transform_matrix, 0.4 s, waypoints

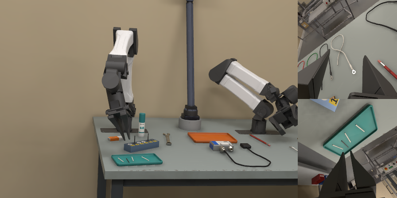R 435 -339 77, 45 19 -87, 22 92 31, 14. L 279 318 102, 91 -16 -38, -38 -68 -63, 75. Camera 2041 -552 523, -97 17 -19, 16 98 6
right matrix: -0.867 0.218 0.447 0.435 0.330 0.925 0.190 -0.339 -0.372 0.312 -0.874 0.077; gripper: 0.014
left matrix: 0.158 -0.375 0.913 0.279 -0.714 -0.682 -0.157 0.318 0.682 -0.627 -0.376 0.102; gripper: 0.075

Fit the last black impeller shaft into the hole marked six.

right matrix: -0.774 -0.073 0.629 0.453 -0.031 0.997 0.077 -0.337 -0.633 0.040 -0.773 0.040
